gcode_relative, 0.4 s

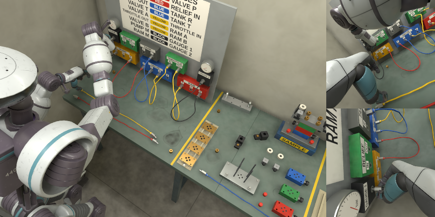R 840 339 1015, 69 54 -47, -10 -57 -81, 1, tips 20 42 153, 24 72 155, 9 55 79. L 538 299 926, 35 2 -94, -94 -5 -35, 45, tips 20 -13 151, 21 -103 153, 9 -54 93. Base. Camera -68 -651 2067, 50 32 -80, 56 -83 2

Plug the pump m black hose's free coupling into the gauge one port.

T1 G91 G1 X0.6 Y0.6 Z-1.6 A0.0 B0.0 C0.0 S0.0
